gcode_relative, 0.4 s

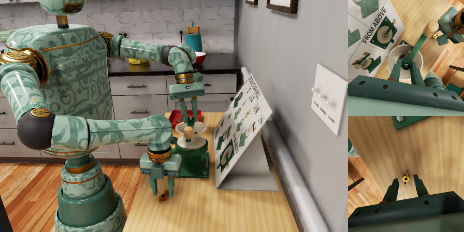R 493 -237 29, 0 1 -100, 99 11 0, 40. L 528 -34 183, 18 -27 -95, -84 -54 0, 24. Base. Camera 770 -879 567, -31 87 -39, 95 31 -5

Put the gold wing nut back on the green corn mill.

T1 G91 G1 X-0.3 Y0.3 Z-13.2
T2 G91 G1 X-0.4 Y0.2 Z-1.4 A0.0 B0.0 C0.0 S14.1
